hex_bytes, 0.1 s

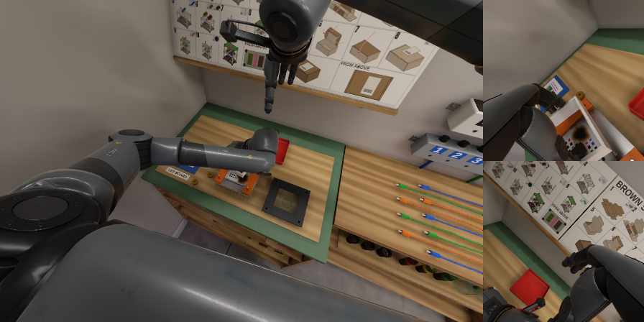R 77 259 378, 0 100 0, 27 0 96, 96, tips 17 -13 122, 29 106 123, 6 107 125, -18 107 121. L -9 591 405, 0 100 0, 85 0 -53, 91, tips 17 7 124, 28 -101 125, 6 -100 125, -13 -42 57. Base. Head 16 56. Camera 712, 0 83 56, 100 0 0

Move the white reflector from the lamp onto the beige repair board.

8008008008008008000008008008008008008008008008008008008008B77497E47F97FEA2F355800800800800800800800800800800800800800800800800800
